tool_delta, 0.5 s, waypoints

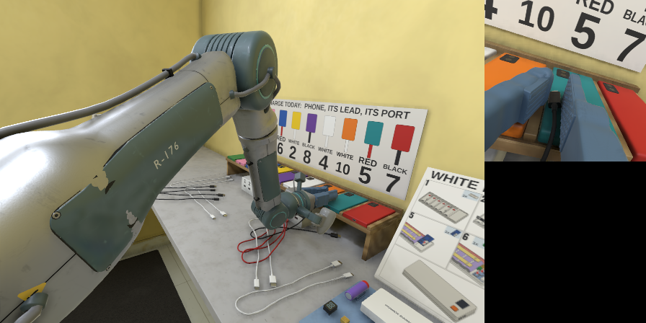R 293 299 685, 85 3 53, 53 -1 -85, 14. Base. Camera 426, 1 28 96, 100 -4 0

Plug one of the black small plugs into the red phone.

R500500500500500501493 B500500500
